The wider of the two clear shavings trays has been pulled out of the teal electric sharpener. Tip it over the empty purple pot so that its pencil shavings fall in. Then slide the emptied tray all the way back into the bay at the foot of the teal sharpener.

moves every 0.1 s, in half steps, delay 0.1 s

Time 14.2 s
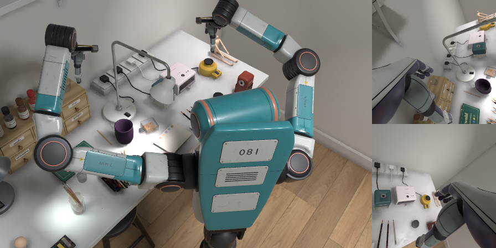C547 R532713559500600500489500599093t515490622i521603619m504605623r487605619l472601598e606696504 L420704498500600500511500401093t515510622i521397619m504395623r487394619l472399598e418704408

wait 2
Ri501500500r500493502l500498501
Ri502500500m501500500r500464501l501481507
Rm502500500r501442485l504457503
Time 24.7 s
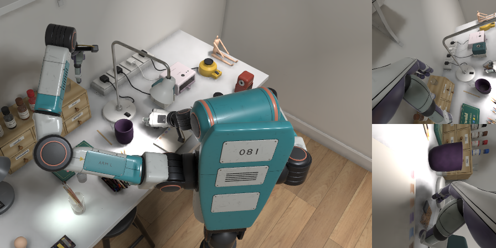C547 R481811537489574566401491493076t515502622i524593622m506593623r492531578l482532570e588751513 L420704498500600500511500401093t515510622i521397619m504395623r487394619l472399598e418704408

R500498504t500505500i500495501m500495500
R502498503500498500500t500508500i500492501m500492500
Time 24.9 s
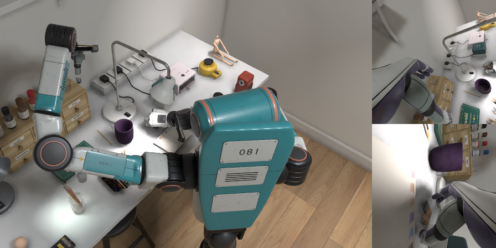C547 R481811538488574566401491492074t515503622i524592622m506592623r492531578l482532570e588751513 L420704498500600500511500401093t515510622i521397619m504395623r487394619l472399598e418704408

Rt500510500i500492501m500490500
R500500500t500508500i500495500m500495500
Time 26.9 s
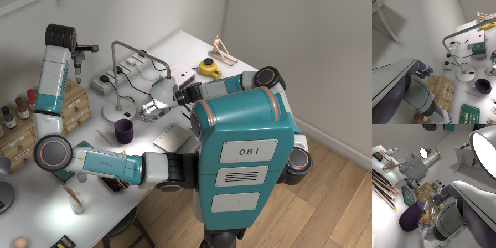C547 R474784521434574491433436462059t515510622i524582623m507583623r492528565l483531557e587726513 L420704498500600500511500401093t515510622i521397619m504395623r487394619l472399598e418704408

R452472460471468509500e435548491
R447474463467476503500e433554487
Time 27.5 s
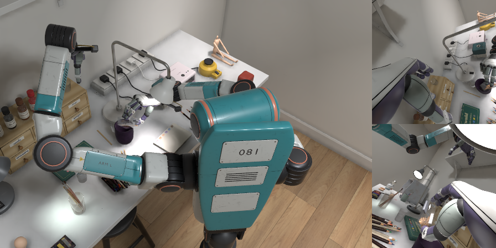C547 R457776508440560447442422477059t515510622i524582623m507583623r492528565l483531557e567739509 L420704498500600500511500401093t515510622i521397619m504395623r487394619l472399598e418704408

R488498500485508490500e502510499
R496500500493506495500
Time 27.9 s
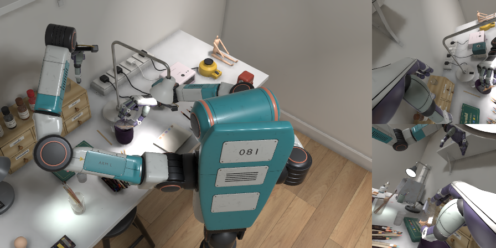C547 R455776508442559444435425488059t515510622i524582623m507583623r492528565l483531557e566742509 L420704498500600500511500401093t515510622i521397619m504395623r487394619l472399598e418704408

hold
hold
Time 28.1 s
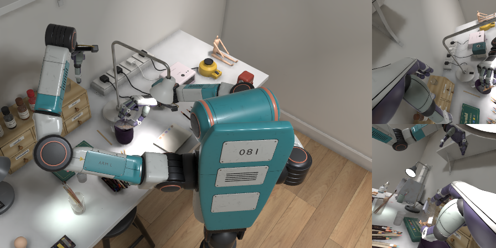C547 R455776508442559444435425489059t515510622i524582623m507583623r492528565l483531557e566742509 L420704498500600500511500401093t515510622i521397619m504395623r487394619l472399598e418704408

hold
hold
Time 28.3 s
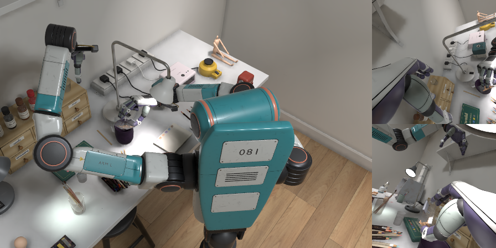C547 R455776508441559444435425488059t515510622i524582623m507583623r492528565l483531557e566742509 L420704498500600500511500401093t515510622i521397619m504395623r487394619l472399598e418704408

hold
hold
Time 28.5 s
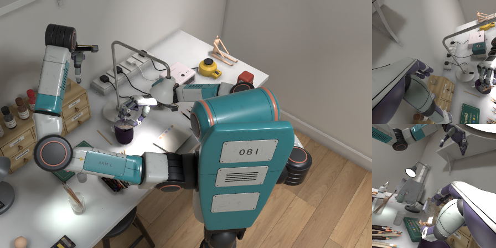C547 R455776508441559444435425488059t515510622i524582623m507583623r492528565l483531557e566742509 L420704498500600500511500401093t515510622i521397619m504395623r487394619l472399598e418704408

hold
R498498501494504497500
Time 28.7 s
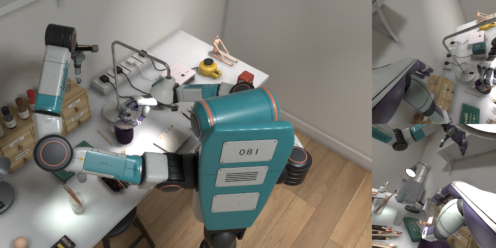C547 R455776508441559444435425488059t515510622i524582623m507583623r492528565l483531557e566742509 L420704498500600500511500401093t515510622i521397619m504395623r487394619l472398598e418704408

R495500503484508495500e510522501
R493500504475514493500e518538504
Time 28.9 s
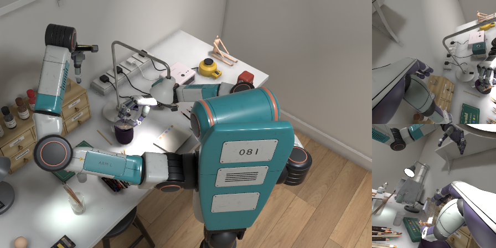C547 R454776508441558443434425492059t515510622i524582623m507583623r492528565l483531557e566742509 L420704498500600500511500401093t515510622i521397619m504395623r487394619l472399598e418704408

R492502507470518492500e523534503
R492500509467518491500e514526501
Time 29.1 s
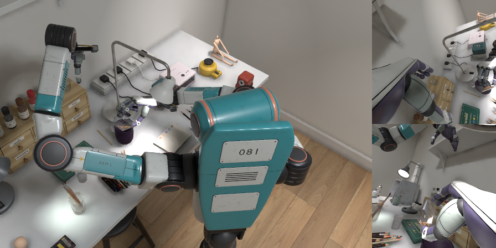C547 R453776509439553441432427504059t515510622i524582623m507583623r492528565l483531557e568746509 L420704498500600500511500401093t515510622i521397619m504395623r487394619l472399598e418704408

R491502508466516492500e512522500
R493500513465516495500e512520500
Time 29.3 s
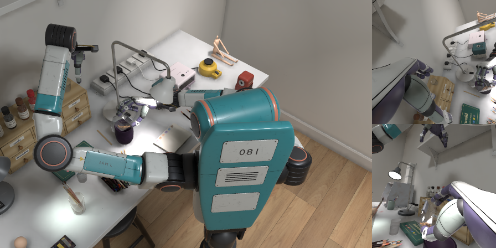C547 R452776510437548439430431518059t515510622i524582623m507583623r492528565l483531557e570749509 L420704498500600500511500401093t515510622i521397619m504395623r487394619l472399598e418704408

R496502514465516495500
R499500514466516496500
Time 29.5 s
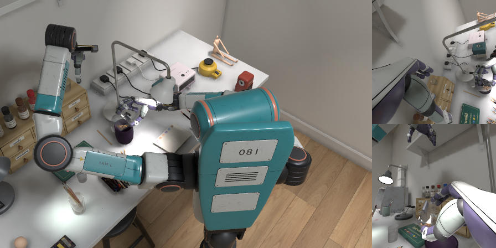C547 R451776511434540436430435531059t515510622i524582623m507583623r492528565l483531557e571751509 L420704498500600500511500401093t515510622i521397619m504395623r487394619l472399598e418704408

R499502514464514497500
R500504516464514497500
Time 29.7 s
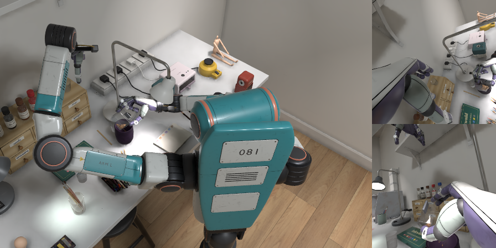C547 R451776513431533435432441543059t515510622i524582623m507583623r492528565l483531557e572754509 L420704498500600500511500401093t515510622i521397619m504395623r487394619l472399598e418704408

R500504516464514497500
R503506517463512500500
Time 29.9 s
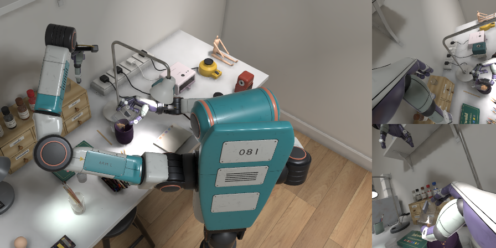C547 R451777515428525435433449554059t515510622i524582623m507583623r492528565l483531557e574757509 L420704498500600500511500401093t515510622i521397619m504395623r487394619l472399598e418704408

R504508516463512503500
R504510516464512504500
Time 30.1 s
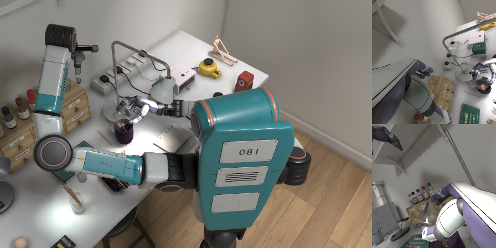C547 R451777516426518435435455562059t515510622i524582623m507583623r492528565l483531557e575760509 L420704498500600500511500401093t515510622i521397619m504395623r487394619l472399598e418704408

R505510513464510506500
R505512513463508507500
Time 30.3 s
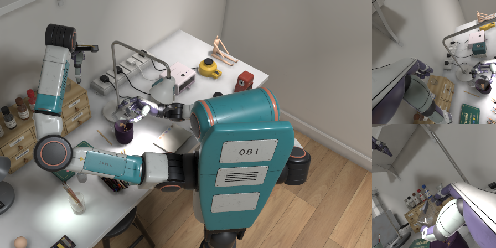C547 R452778518422505437440465572059t515510622i524582623m507583623r492528565l483531557e576764507 L420704498500600500511500401093t515510622i521397619m504395623r487394619l472399598e418704408

R507514512465508508500
R505510509474506508500
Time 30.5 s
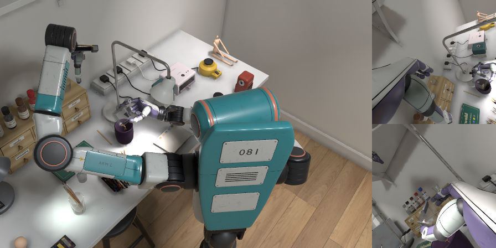C547 R452779520420494440443474578059t515510622i524582623m507583623r492528565l483531557e577768506 L420704498500600500511500401093t515510622i521397619m504395623r487394619l472399598e418704408

R503508505482504505500
hold
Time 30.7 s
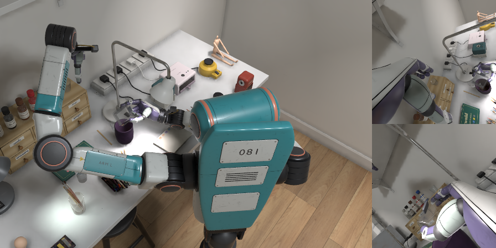C547 R453780521420487442445479581059t515510622i524582623m507583623r492528565l483531557e577772504 L420704498500600500511500401093t515510622i521397619m504395623r487394619l472399598e418704408

hold
Rt499519497m499488497r500500498
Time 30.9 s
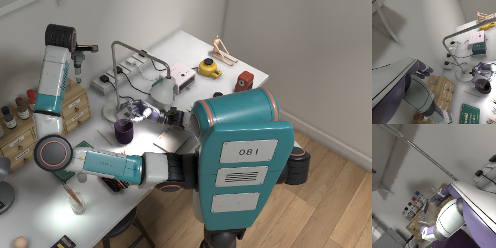C547 R453780521419485443446481582059t515510622i524582623m507583623r492528565l483531557e577774504 L420704498500600500511500401093t515510622i521397619m504395623r487394619l472399598e418704408

hold
hold
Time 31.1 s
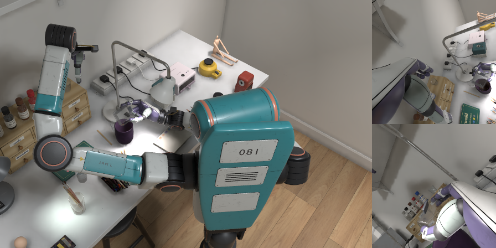C547 R453780521419485443446481582059t514509622i524582623m506583623r492528564l483531557e577774504 L420704498500600500511500401093t515510622i521397619m504395623r487394619l472399598e418704408

hold
R502498499
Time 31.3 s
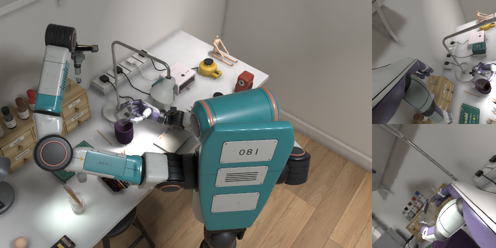C547 R453780521419485443446481582059t514510622i524582623m506583622r492528564l483531557e577774504 L420704498500600500511500401093t515510622i521397619m504395623r487394619l472398598e418704408

R501496497
hold
hold
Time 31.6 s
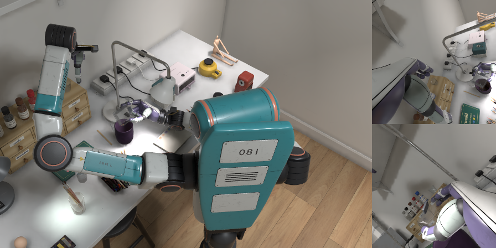C547 R453780521419485443446481582059t514510622i524582623m506583622r492528564l483531557e578774504 L420704498500600500511500401093t515510622i521397619m504395623r487394619l472399598e418704408

hold
R501496497509500500500
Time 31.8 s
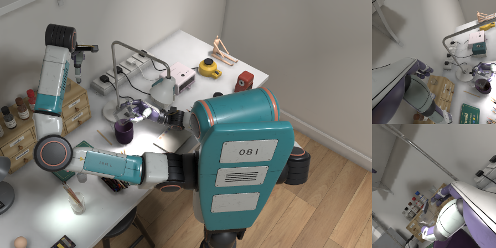C547 R453780521419485443446481582059t514510622i524582623m506583622r492528564l483531557e578774504 L420704498500600500511500401093t515510622i521397619m504395623r487394619l472399598e418704408

R503490494520498498500
R506482490534498495500t501519497m500488498
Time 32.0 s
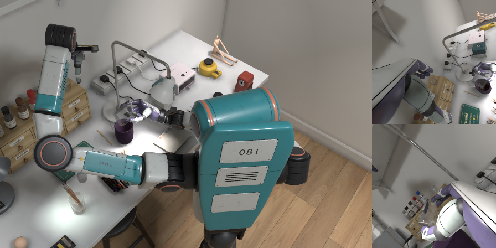C547 R453780521419486443446479581059t514510622i524582623m506583622r492528564l483531557e578773504 L420704498500600500511500401093t515510622i521397619m504395623r487394619l472399598e418704408

R508480489545498495500
R511478491554496495500
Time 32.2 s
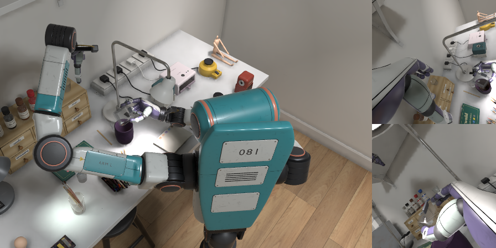C547 R453778519420498441444467576059t514510622i524582623m506583622r492528564l483531557e579771505 L420704498500600500511500401093t515510622i521397619m504395623r487394619l472399598e418704408

R518478495559494494500
R526482501562496495500
